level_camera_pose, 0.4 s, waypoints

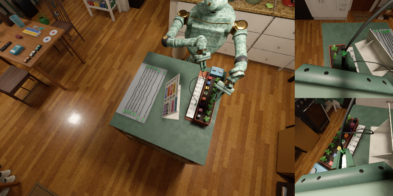R 368 932 670, 17 71 -68, -97 2 -23, 12. L 407 932 408, -49 71 -51, -72 0 69, 12. Base. Camera 2093, -8 90 42, 100 9 0
R592733417517571432403502477012 L602733352451571449428500569012 B500500500

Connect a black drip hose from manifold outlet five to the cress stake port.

R596760402517571431403500477000 L591754351452571449427500569000
